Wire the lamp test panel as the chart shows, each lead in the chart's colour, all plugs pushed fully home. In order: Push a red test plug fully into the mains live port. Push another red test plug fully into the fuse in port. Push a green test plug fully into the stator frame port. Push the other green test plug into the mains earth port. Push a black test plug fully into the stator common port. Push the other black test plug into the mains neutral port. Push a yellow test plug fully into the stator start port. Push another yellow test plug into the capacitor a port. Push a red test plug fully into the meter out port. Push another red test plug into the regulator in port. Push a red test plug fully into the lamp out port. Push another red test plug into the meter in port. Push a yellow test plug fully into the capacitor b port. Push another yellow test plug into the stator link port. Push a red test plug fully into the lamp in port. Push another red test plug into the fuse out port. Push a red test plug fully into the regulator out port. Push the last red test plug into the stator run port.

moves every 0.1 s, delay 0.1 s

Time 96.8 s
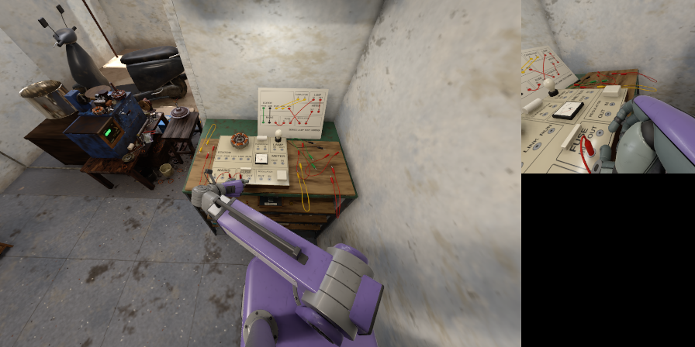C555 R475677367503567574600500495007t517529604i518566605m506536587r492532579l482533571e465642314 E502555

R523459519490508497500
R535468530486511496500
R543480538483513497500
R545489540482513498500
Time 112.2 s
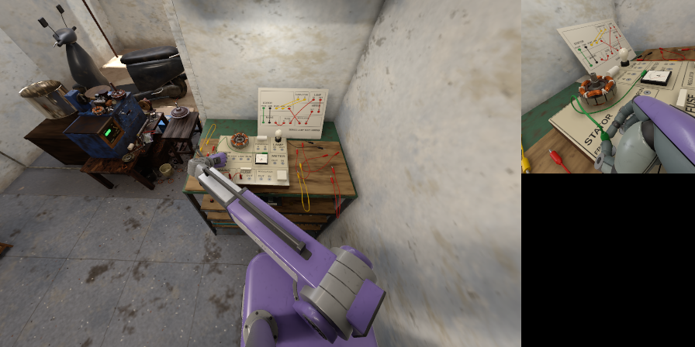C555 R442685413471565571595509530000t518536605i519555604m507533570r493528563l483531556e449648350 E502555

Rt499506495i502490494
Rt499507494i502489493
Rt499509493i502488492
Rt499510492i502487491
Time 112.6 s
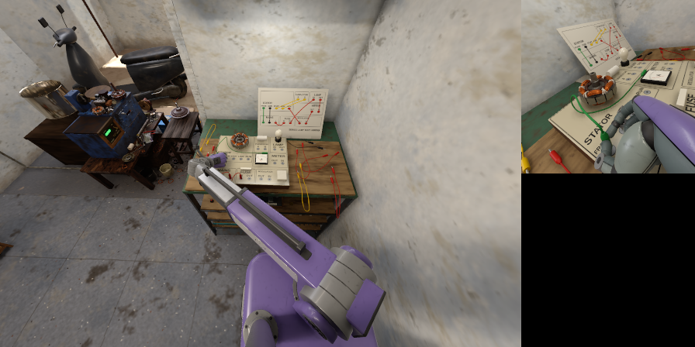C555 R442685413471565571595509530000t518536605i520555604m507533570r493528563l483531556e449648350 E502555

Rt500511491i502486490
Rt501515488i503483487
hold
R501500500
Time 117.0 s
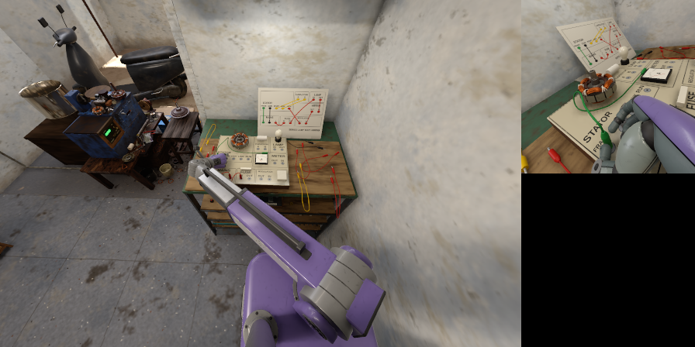C555 R442687413471565571595509530004t517530604i518565605m507534582r492529575l482531567e449649350 E502555

Rm500501502r499501502l500501502
R501498500500500499500m500501502
R500495500500500496500m500501502r500501501
R500492501500500494500l500501501
R499491502501500494500
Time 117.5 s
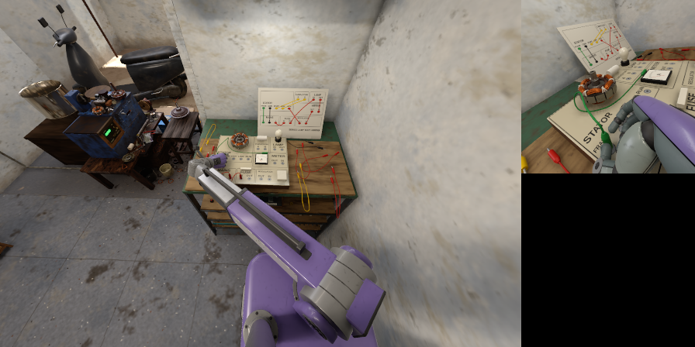C555 R442686413473566570595507530004t517531604i518565605m507535586r491531578l482532570e448649350 E502555

R500493501501500495500
R500496500
hold
hold
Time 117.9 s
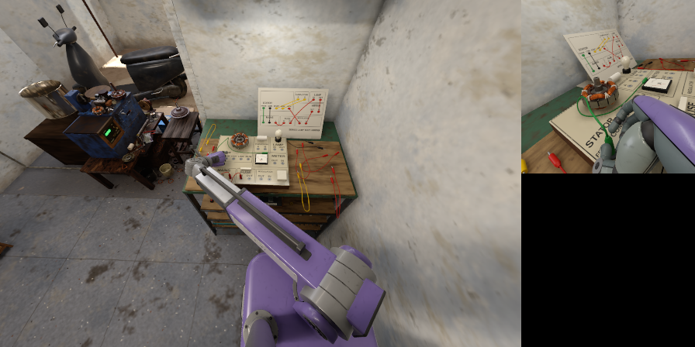C555 R442684414477567571595500530004t517531604i518565605m507536587r492531579l482532570e446648350 E502555

Rt500503500i500496499
Rt500505500i500495499
Ri501495499
Ri501495499
Ri501495499
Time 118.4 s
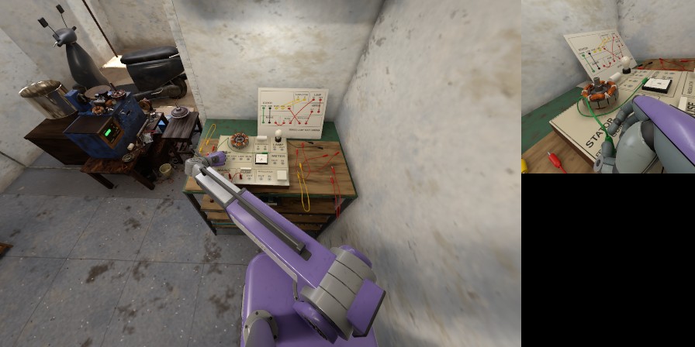C555 R442684414477567571595500530000t517535604i519560604m507536587r492531579l482532570e446648350 E502555

Rt500498500i500495499
Rt500501498i500497498m500500499r500500499
Rt502510493i502492494m500499497r500499496l501499497
Rt502517489i503487490m500498496
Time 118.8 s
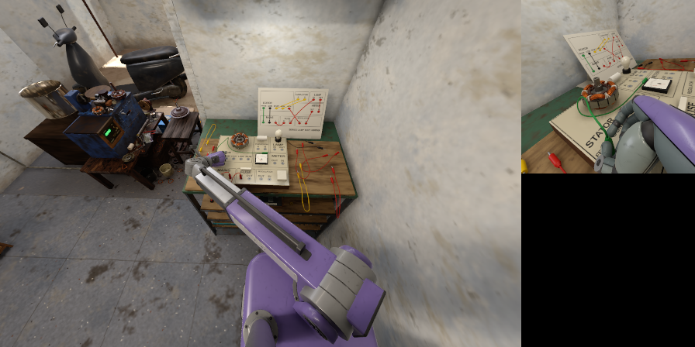C555 R442684414477567571595500530000t517534604i519556604m507536586r492531578l482532570e446648350 E502555

Rt502517489i503486490m500498496r500499496l502499496
Rt502519488i503484488m500498496r500499496l502500496
Rt502519487m500498496r500499496l502500496
Rm500499496r500499496l501499496
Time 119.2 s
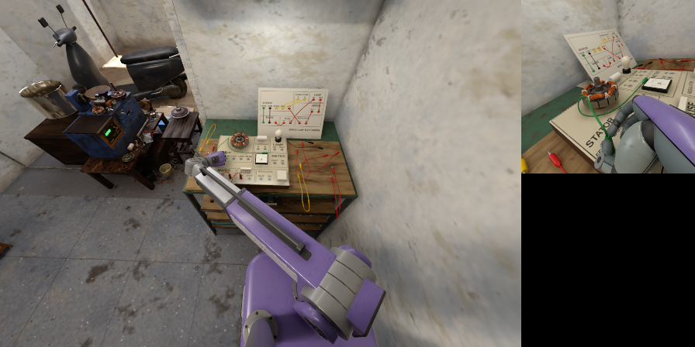C555 R442684414477567571595500530000t519536605i520556603m507534582r492530574l483531565e446648350 E502555

Rm500499496r500499496l500499496
Rm500499496r500499496l500499496
R501500500m500499496r500499496
R501502500t500519485i503485489m500499496r500499496l501500498
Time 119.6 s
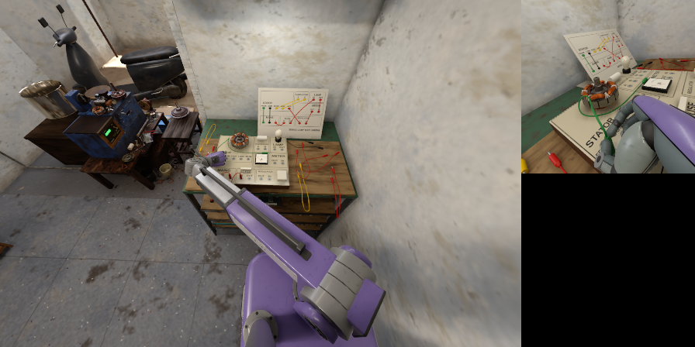C555 R442684414477567571595500530000t519536605i520556603m507532577r492529570l483530561e446648350 E502555

R501505500
R501508500m500500497r500500497l500501499
R501509500
R501510500
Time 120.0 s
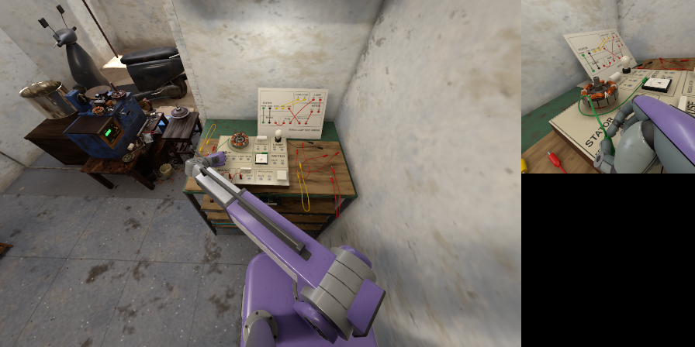C555 R442685414477566571595500530000t520536605i520555603m507531573r492528566l484530557e446649351 E502555

R501510500i503485490m500501498r500500497
hold
hold
R500502500
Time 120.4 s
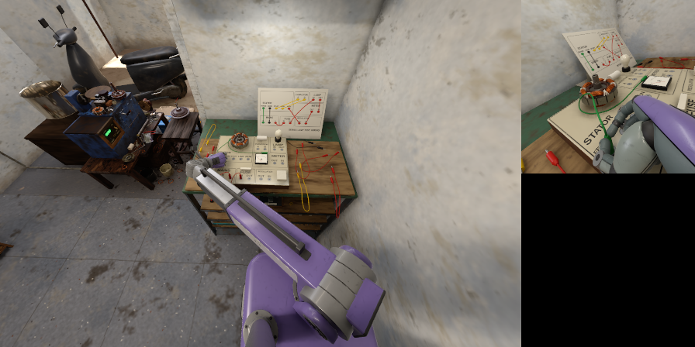C555 R442686414477566571595500530000t521536605i520555602m507532570r492528565l483531557e446650351 E502555

R500499500
R500497500
R500496500t499515489i503489493
R501496500t500505497i501496498r500500499
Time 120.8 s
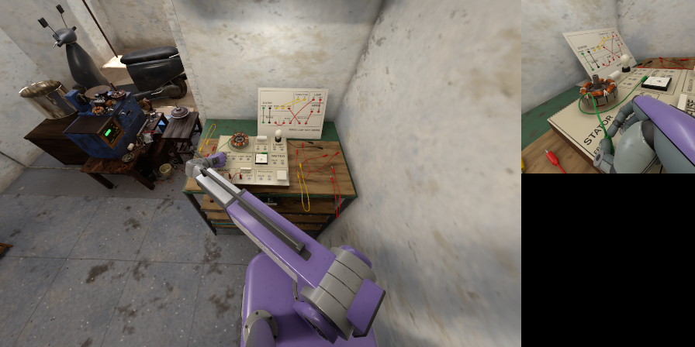C555 R442686413478567571595500530000t520537605i519556603m507532570r492528564l483531557e446649350 E502555

Rt501500500i500500499r500500501
Rt501499500r499500500
Rt501499500i500501500r500500499
Rt501498500i500501500r500500499
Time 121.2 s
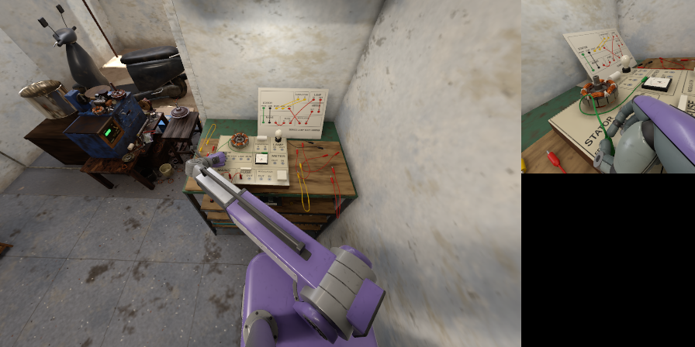C555 R442685414477567571595500530000t520536606i519556603m507532570r492528565l483531557e446649350 E502555

Rt501496500i500504501
Rt500494500i499507501m500500504r500500503l500500503
Rt498496500i499507502m500501507r500500505l500500505
Rt497499499i499504501m500503510r499502508l499501510
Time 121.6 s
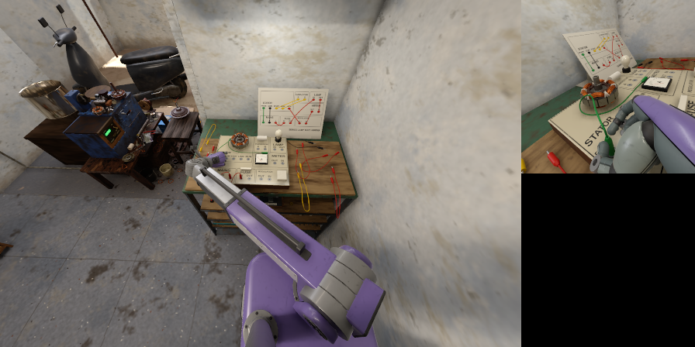C555 R442685414477567571595500530001t521531605i519562604m507532572r492528567l483531558e446649350 E502555

Rr499501506l499501506
R501497498t498499499i499502501m500501504
R502495495t499499499i500502500m499501503r500501503l500501502
R504491489m499501503r500501503l500501503
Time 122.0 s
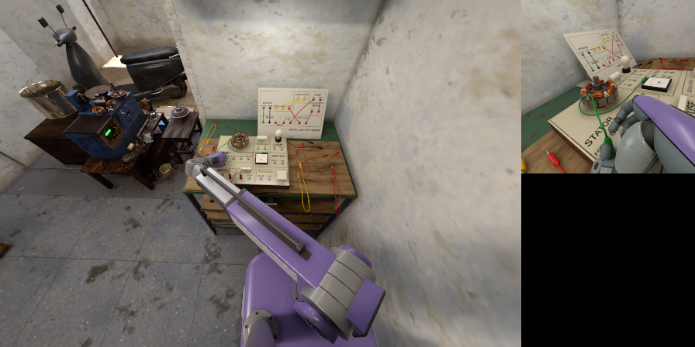C555 R442685413477567571595500530005t518530604i518565605m507535580r491529574l482532565e446649350 E502555

R506487483m500501503r500502504l500501505
R507485474m500501503
R506486471
R504490479m500501502
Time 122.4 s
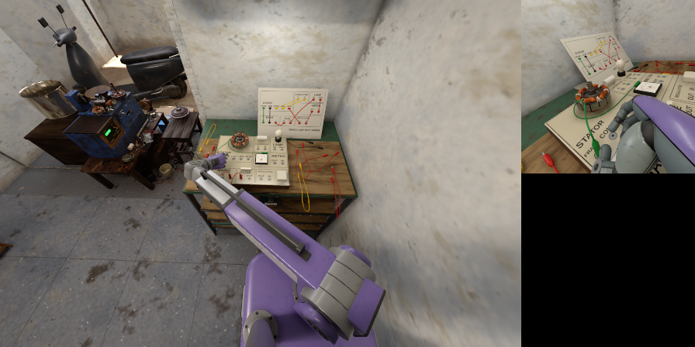C555 R444680405477567571595500530006t518530604i518566605m506536584r492531578l481533570e448645344 E502555

R501496491m500500502
hold
R501500500
hold
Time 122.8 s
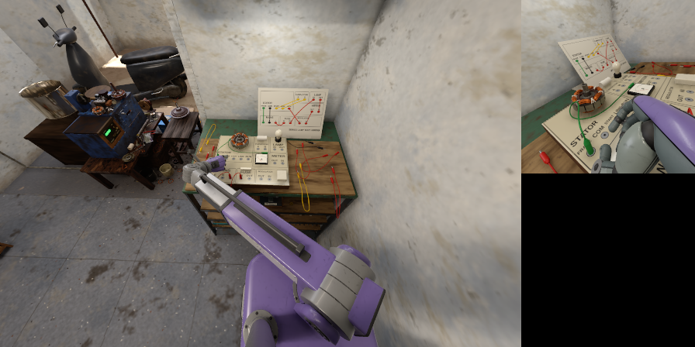C555 R445679402477567571595500530007t518530604i518566605m506536586r492531578l481533570e449643339 E502555

hold
R501491500t500502500i500499500
R503482500499498499500t500505500i500496500
R508474502497491496500
R514471504495484494500i500495499
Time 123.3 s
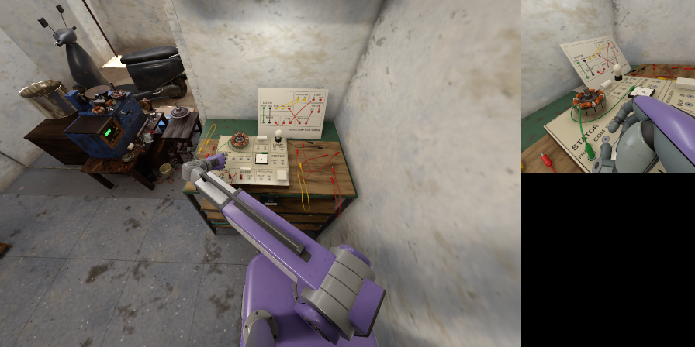C555 R445675402477568570595499532002t518532604i518564605m506536586r492531578l481533570e450640339 E502555

R522475506494478491500i501495499
R529482508493475490500t500501500
R531489509494473489500t500502500
R530493509494473488500t500503500i500499500
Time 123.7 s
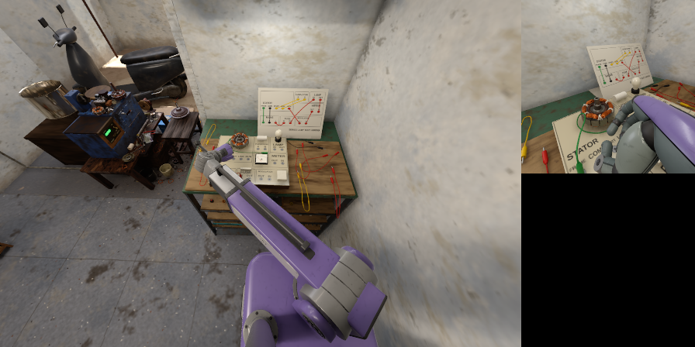C555 R452667404468576556582493556000t518535604i519559604m506536586r492531578l481533570e465630340 E502555

R529495508495473488500t500500499i500498499r500500499l501500500
R528496508496473488500t501504497i501494497m500499497r500499496l501499498
R527497508497472488500t500501500i499500500m500500501r500500499l500500501
R526498508498472487500t500502500i500499500m499500500l501500500
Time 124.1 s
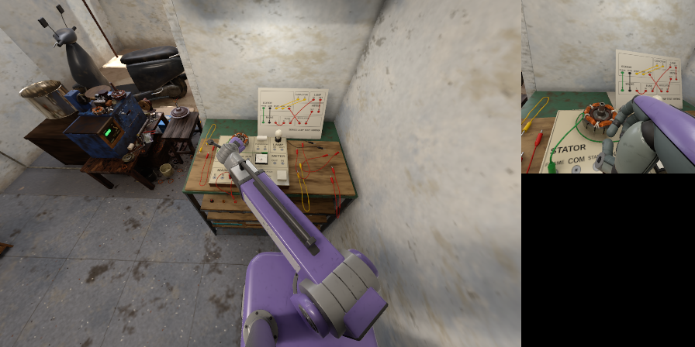C555 R464665407464586535550487586000t518538602i520555602m506535585r492531577l482532569e484626343 E502555

R525498507498472487500t499499502i499503502m500501502r500500501l500500502
R524498507499473487500
R524498507500473488500l500500501
R524498507500472488500i500501500
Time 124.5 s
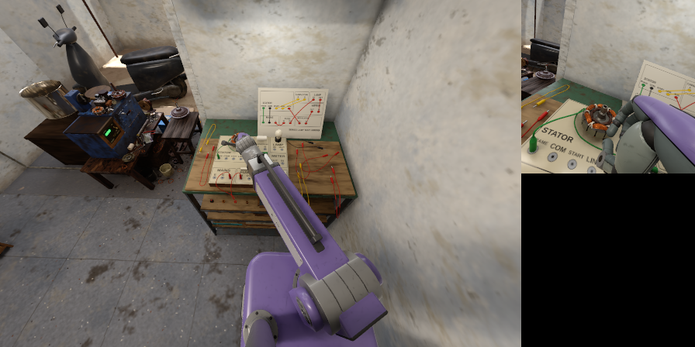C555 R474665409469593520512483598000t517538604i519557604m506536587r492531578l482532571e499623349 E502555

R524499507501472488500
R523499507501472488500
R523500507502472488500
R523500507503472489500
